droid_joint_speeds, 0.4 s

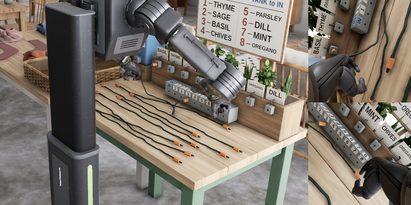R joints 32 49 -73 104 11 -50 64, 465 -184 66, 2 -1 -100, 99 17 2, 8, tips 14 24 91, 15 55 91, 5 36 62, -8 34 55, -18 33 50. L joints 42 66 -90 100 3 -42 57, 449 372 58, 9 41 -91, -95 32 5, 9, tips 14 -24 91, 15 -55 92, 5 -36 63, -8 -33 56, -18 -32 50. Torso joints 892. Base. Camera -832 -1236 826, 61 68 -39, 75 -65 4

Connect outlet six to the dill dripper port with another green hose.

[0.06, -0.25, 0.11, -0.63, 0.15, 0.19, 0.21, 0.89, 0.000, 0.000, 0.000, 0.000, 0.000, 0.000, 0.000, 0.000, 0.000, 0.000, 0.000, 0.000, 0.000, 0.000, 0.000, -0.16, -0.16, 0.11, -0.17, -0.10, -0.25, 0.43, 0.89, 0.000, 0.000, 0.000, 0.000, 0.000, 0.000, 0.000, 0.000, 0.000, 0.000, 0.000, 0.000, 0.000, 0.000, 0.000, -0.001, 0.000, 0.000, 0.000]
